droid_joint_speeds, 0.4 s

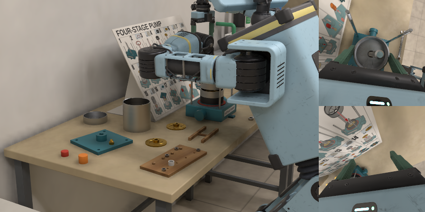R joints 139 56 -93 69 -84 108 -147, 554 -476 262, -1 0 -100, -35 -94 0, 101. L joints 116 3 -86 104 -97 63 13, 368 -178 139, -1 -52 -85, -100 0 1, 95. Torso joints 392. Base. Camera -400 1586 638, 48 -83 -30, -87 -50 0

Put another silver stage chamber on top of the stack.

[0.00, 0.00, 0.00, 0.00, 0.00, 0.00, 0.00, 0.08, -0.03, 0.01, -0.03, 0.01, -0.05, -0.03, 0.02, 0.22, 0.000, 0.000, 0.000, 0.000]
